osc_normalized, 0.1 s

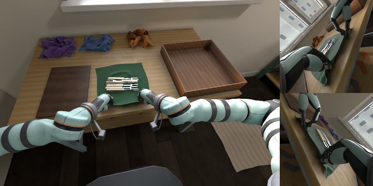R 454 -95 16, 27 14 -95, 84 45 30, 0, tips 14 38 105, 18 48 106, 4 39 104. L 453 43 17, 25 -16 -95, -81 51 -30, 0, tips 13 -39 104, 18 -50 105, 3 -45 105. Base. Camera 201 -16 487, 52 -14 -84, -18 -98 5

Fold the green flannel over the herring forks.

[0.001, -0.001, 0.034, -0.024, 0.043, 0.000, 1.00, -0.001, -0.006, -0.001, 0.000, 0.000, 0.000, 0.000, 0.010, 0.002, -0.003, -0.001, 0.035, 0.029, 0.040, 0.000, 0.37, 0.000, 0.039, -0.002, -0.001, -0.027, 0.000, 0.000, -0.033, 0.000, 0.000, 0.000, 0.000]
